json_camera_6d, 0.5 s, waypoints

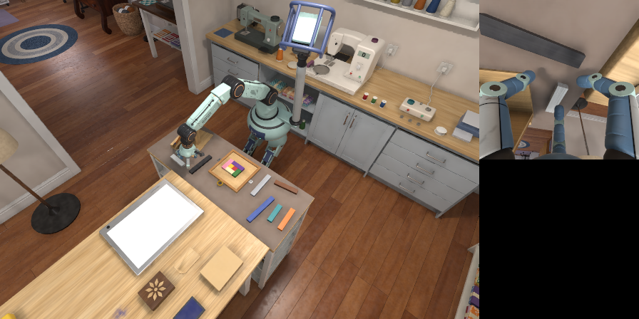R -303 5 1528, -14 56 81, -78 45 -44, 70, tips 0 -50 147, 33 19 141, -34 20 142. Base. Camera 2126, 0 -62 -79
{"arm": {"position": [-0.303, 0.005, 1.528], "rotation": [0.613, 0.695, -0.376, -0.778, 0.447, -0.442], "gripper": 0.070, "thumb": [0.000, -0.050, 0.147], "index": [0.033, 0.019, 0.141], "middle": [-0.034, 0.020, 0.142]}, "base": [0.000, 0.000, 0.000]}

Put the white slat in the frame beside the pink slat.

{"arm": {"position": [-0.370, -0.011, 1.547], "rotation": [0.732, 0.538, -0.417, -0.681, 0.569, -0.460], "gripper": 0.047, "thumb": [0.000, -0.033, 0.139], "index": [0.026, 0.015, 0.133], "middle": [-0.025, 0.015, 0.132]}, "base": [0.000, 0.000, 0.000]}
